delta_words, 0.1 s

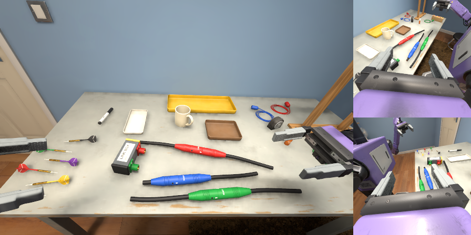R 285 281 220, -98 17 -8, -8 1 100, 94. L -244 258 153, 82 35 46, 45 12 -88, 94. Base. Camera 565, 3 64 77, 100 -5 0

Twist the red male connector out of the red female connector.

R left 4 up 1 near 3 tipaway 1 ccw 1 tipright 1 L left 5 down 2 away 1 tipnear 1 tipright 1 B499500498
